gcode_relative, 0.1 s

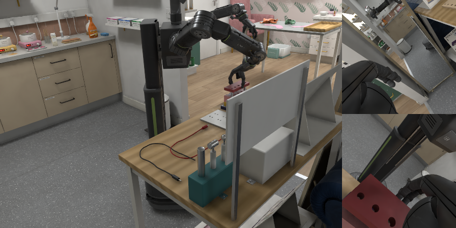R 352 -349 978, 0 0 -100, -71 71 0, 50, tips 13 9 105, 20 71 105, 5 71 105, -8 36 47, -18 35 43. L 522 249 1090, 0 0 -100, -72 70 0, 77, tips 13 5 105, 20 -84 106, 5 -84 106, -8 -34 55, -18 -33 50. Base. Camera 103 -1738 1495, -6 90 -43, 100 4 -6

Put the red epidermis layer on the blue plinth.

T1 G91 G1 X0.2 Y-0.1 Z-2.0 A0.0 B0.0 C0.0 S35.3
T2 G91 G1 X0.0 Y0.0 Z0.0 A0.0 B0.0 C0.0 S76.6
